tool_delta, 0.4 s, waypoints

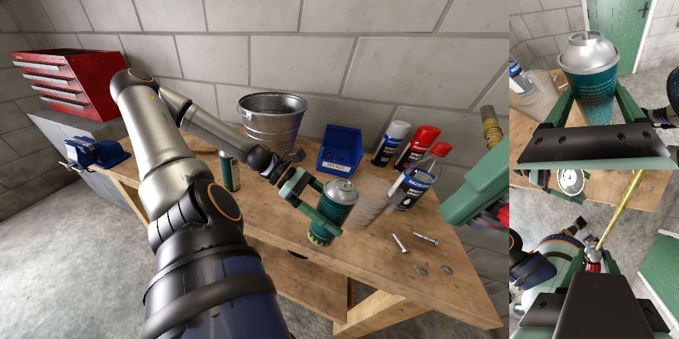R 191 115 80, 0 100 0, 94 0 -34, 36. L 188 318 223, 78 32 -54, -58 1 -82, 65. Camera 1361, 0 63 77, 100 0 0

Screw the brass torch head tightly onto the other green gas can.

R515497503500501540490 L546561542462500513490
